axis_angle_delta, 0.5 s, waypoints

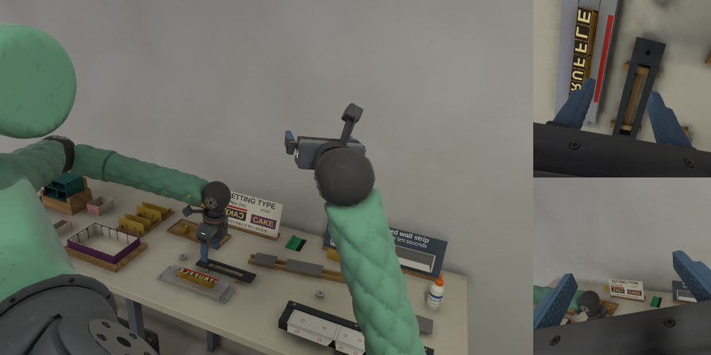R 619 -67 592, 64 77 -7, 76 -64 -5, 110. L 633 329 93, -4 11 -99, 92 39 0, 60. Camera 24 -533 859, 63 65 -43, 73 -68 4

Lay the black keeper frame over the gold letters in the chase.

right position: -0.1 0.0 0.1; rotation: 0.64 -0.77 0.07 0.1
left position: 4.3 -2.3 -1.7; rotation: -0.93 -0.37 0.00 6.5
